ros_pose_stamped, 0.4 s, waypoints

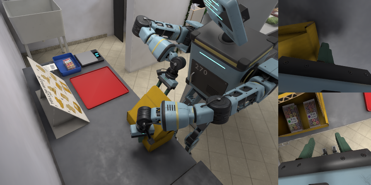R 386 -90 1015, 40 -2 -92, -6 -100 -1, 60. L 619 53 916, 0 0 -100, 91 -40 1, 0. Base. Camera 936 369 1734, -45 -53 -72, -81 58 9
right_pose: {position: {x: 0.3857, y: -0.0899, z: 1.0153}, orientation: {x: 0.979, y: -0.032, z: 0.203, w: 0.004}}
right_gripper: {position: 0.0596}
left_pose: {position: {x: 0.6188, y: 0.0534, z: 0.9161}, orientation: {x: 0.838, y: 0.546, z: 0.001, w: 0.003}}
left_gripper: {position: 0.0000}
base: {forward: 0.0000, left: 0.0000, turn_left: 0.000}

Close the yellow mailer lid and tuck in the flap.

right_pose: {position: {x: 0.3835, y: -0.0043, z: 1.0582}, orientation: {x: 0.999, y: -0.029, z: 0.040, w: -0.001}}
left_pose: {position: {x: 0.6195, y: 0.0541, z: 0.9151}, orientation: {x: 0.838, y: 0.546, z: 0.002, w: 0.004}}
base: {forward: 0.0001, left: 0.0001, turn_left: 0.000}
